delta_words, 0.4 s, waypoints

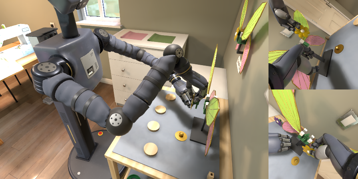R 243 434 520, 2 100 -1, 97 -2 -24, 0, tips 15 40 124, 21 56 126, 4 54 125, -13 50 122, -27 51 110. L 269 577 624, 43 80 -42, -11 51 86, 36, tips 15 -19 124, 21 -69 126, 4 -71 125, -13 -71 122, -28 -73 109. Base. Camera 1500, -2 60 80, 100 4 0

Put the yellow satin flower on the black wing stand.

R right 35 up 27 away 34 ccw 1 close 1t500514495i500491497m500497499r501498499l500500500 L left 27 down 45 near 33 tipaway 10 ccw 8 tipleft 19 close 6t500495500i500498500m500500500r500501500l500500500 B500500500
